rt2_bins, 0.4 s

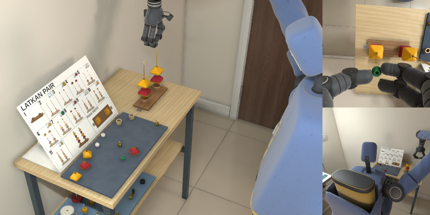R 800 -335 1020, 0 1 -100, 0 100 1, 9, tips 0 -17 158, 15 16 160, -15 14 159. Base. Camera -3 1176 1945, 36 -71 -60, -89 -46 1

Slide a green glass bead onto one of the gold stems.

0 125 127 119 128 128 128 242 128 128 128 128 128 128 128 128 128 128 128 128
